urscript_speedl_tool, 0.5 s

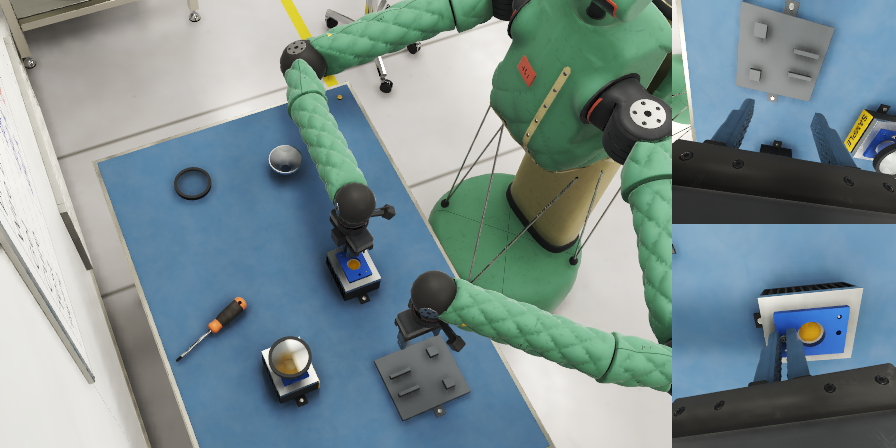R 114 1689 903, 0 100 0, 52 0 -85, 8. L 252 1595 653, 0 100 0, -91 0 -41, 67. Base. Camera 1766, 4 87 50, 100 -5 0

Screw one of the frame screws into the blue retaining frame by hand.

speedl(in_tool([0.000, 0.000, 0.000, 0.00, 0.00, 2.06]), a=5) # right
rq_move(243) # right
speedl(in_tool([0.000, 0.000, 0.000, 0.00, 0.00, 0.00]), a=5) # left
rq_move(99) # left
set_base([0.000, 0.000, 0.000])
